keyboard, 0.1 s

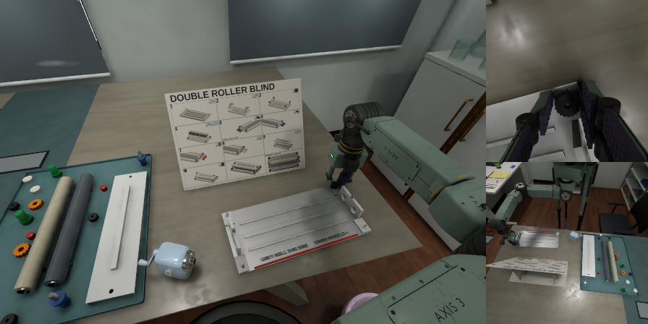R 290 563 475, 0 100 0, 100 0 2, 30. Base. Head 2 45. Camera 1345, 0 70 71, 100 0 0

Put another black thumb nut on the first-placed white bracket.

> a2 r12 z10
